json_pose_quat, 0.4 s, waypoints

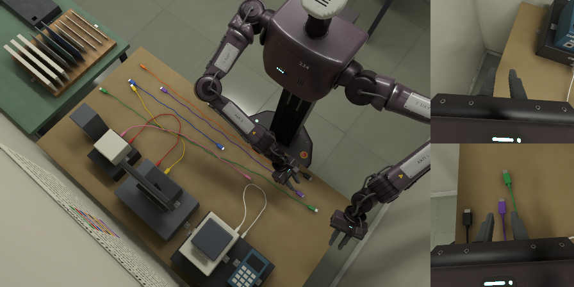R 336 246 65, 1 65 -76, 100 -1 0, 29. L 469 479 221, 63 16 -76, 25 -97 0, 23. Base. Camera 807 232 1475, -27 -24 -93, -64 77 -1
{"right": {"position": [0.336, 0.246, 0.065], "rotation": [0.244, -0.665, -0.661, -0.248], "gripper": 0.029}, "left": {"position": [0.469, 0.479, 0.221], "rotation": [0.045, -0.931, -0.118, -0.341], "gripper": 0.023}, "base": [0.000, 0.000, 0.000]}

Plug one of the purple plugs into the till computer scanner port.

{"right": {"position": [0.336, 0.281, 0.025], "rotation": [0.240, -0.666, -0.663, -0.243]}, "left": {"position": [0.469, 0.480, 0.220]}}
